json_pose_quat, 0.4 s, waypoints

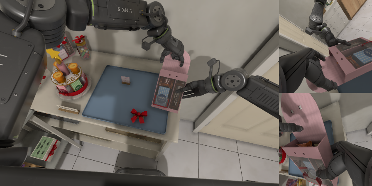R 457 -139 163, -20 92 -33, 61 -15 -78, 42, tips 12 11 105, 17 66 105, 4 66 105, -11 66 102, -23 61 91. L 541 -106 239, 13 -5 -99, 25 97 -1, 45, tips 12 0 104, 12 -78 106, 5 -36 62, -9 -33 56, -18 -33 50. Base. Head 3 56. Camera 126 2 630, 55 3 -83, 6 -100 0
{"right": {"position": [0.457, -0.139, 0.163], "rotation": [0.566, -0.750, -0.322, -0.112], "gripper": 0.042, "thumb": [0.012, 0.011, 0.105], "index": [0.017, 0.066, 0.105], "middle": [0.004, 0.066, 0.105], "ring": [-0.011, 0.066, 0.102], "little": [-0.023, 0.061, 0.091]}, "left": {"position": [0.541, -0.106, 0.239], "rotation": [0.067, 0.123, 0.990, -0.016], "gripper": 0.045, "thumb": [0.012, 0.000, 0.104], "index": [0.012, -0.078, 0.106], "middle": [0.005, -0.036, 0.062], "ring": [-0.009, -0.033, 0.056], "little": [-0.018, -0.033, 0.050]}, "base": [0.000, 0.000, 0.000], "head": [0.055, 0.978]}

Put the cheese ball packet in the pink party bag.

{"right": {"rotation": [0.567, -0.749, -0.322, -0.112], "gripper": 0.027, "thumb": [0.013, 0.042, 0.097], "index": [0.017, 0.048, 0.101], "middle": [0.004, 0.055, 0.102], "ring": [-0.010, 0.061, 0.102], "little": [-0.022, 0.061, 0.091]}, "left": {"position": [0.543, -0.106, 0.264], "index": [0.012, -0.078, 0.105], "ring": [-0.009, -0.033, 0.055], "little": [-0.018, -0.033, 0.049]}}
